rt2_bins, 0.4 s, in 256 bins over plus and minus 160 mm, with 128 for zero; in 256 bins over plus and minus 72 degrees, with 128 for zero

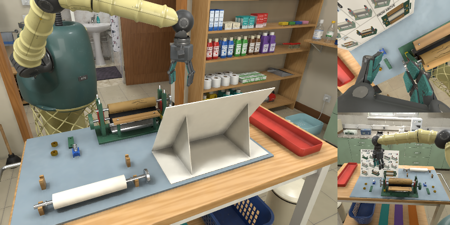R 852 55 1103, 1 -1 -100, -96 -27 -1, 65. Base. Camera 1389 -724 1439, -54 70 -46, 79 61 0

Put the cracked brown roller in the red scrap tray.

0 54 72 128 128 128 87 101 128 128 128
